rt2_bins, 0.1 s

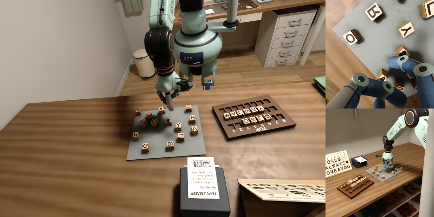R 561 28 903, 0 1 -100, 67 -74 -1, 39, tips 0 28 102, 20 12 147, -26 15 146. Camera 1024 230 1356, -64 -35 -68, -32 93 -17

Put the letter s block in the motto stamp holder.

0 132 108 127 129 128 133 186 128 128 128 128 128 128 128 128 128
